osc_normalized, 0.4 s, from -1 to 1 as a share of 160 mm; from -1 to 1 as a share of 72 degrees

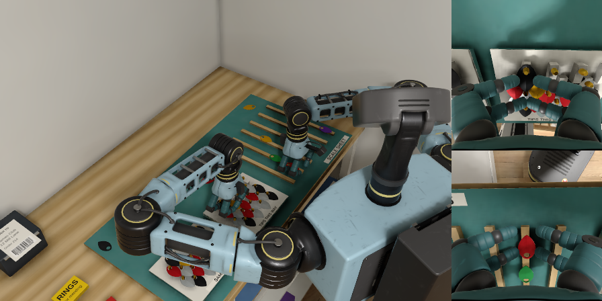R 429 -95 10, -8 -4 -100, -42 91 0, 23, tips 19 -20 109, 19 19 109, -19 19 109, -19 -19 109. L 388 163 30, -3 -1 -100, 42 -91 0, 16, tips 18 16 109, 19 -17 109, -19 -6 108, -19 7 108. Base. Camera -326 545 1023, 64 -34 -69, -48 -88 -2

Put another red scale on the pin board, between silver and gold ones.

[0.000, 0.000, 0.000, 0.000, 0.000, 0.000, 0.88, 0.000, 0.029, 0.000, 0.000, -0.026, 0.000, 0.000, 0.016, 0.001, 0.000, -0.022, 0.001, 0.011, 0.004, 0.062, 0.000, 0.001, 0.028, 0.53, 0.000, 0.055, 0.010, 0.000, -0.064, 0.014, 0.000, -0.050, 0.014, 0.000, 0.049, 0.014, 0.000, 0.000, 0.000]
